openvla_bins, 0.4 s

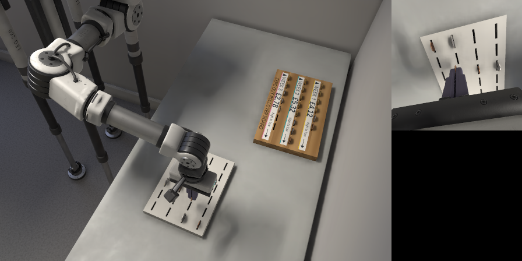R -7 173 998, 0 58 81, -91 -33 23, 1. Base. Camera 978, 0 -59 -81

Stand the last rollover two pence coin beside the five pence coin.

180 70 143 128 126 125 0 128 128 128
